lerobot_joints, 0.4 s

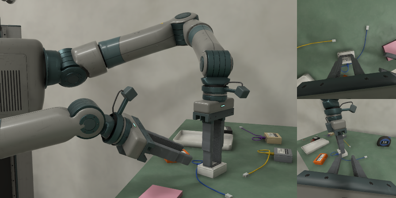R joints 72 -5 -78 83 -103 35 8, 553 391 80, 3 91 -42, 96 -15 -24, 39. L joints -40 117 26 104 106 -69 -136, 527 509 37, 0 0 -100, 32 -95 0, 36. Torso joints 604. Camera 1159 -20 323, -88 46 -15, 46 89 1
{"right_j1.pos": 71.7, "right_j2.pos": -4.7, "right_j3.pos": -78.3, "right_j4.pos": 82.6, "right_j5.pos": -103.3, "right_j6.pos": 35.1, "right_j7.pos": 7.9, "right_grip.pos": 30, "left_j1.pos": -39.8, "left_j2.pos": 116.7, "left_j3.pos": 25.7, "left_j4.pos": 103.8, "left_j5.pos": 106.5, "left_j6.pos": -69.2, "left_j7.pos": -135.7, "left_grip.pos": 28, "t1.pos": 604.4}

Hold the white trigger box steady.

{"right_j1.pos": 71.7, "right_j2.pos": -5.4, "right_j3.pos": -78.3, "right_j4.pos": 81.7, "right_j5.pos": -103.2, "right_j6.pos": 35.0, "right_j7.pos": 7.7, "right_grip.pos": 30, "left_j1.pos": -39.4, "left_j2.pos": 117.7, "left_j3.pos": 26.3, "left_j4.pos": 103.7, "left_j5.pos": 107.6, "left_j6.pos": -70.5, "left_j7.pos": -137.8, "left_grip.pos": 25, "t1.pos": 604.0}
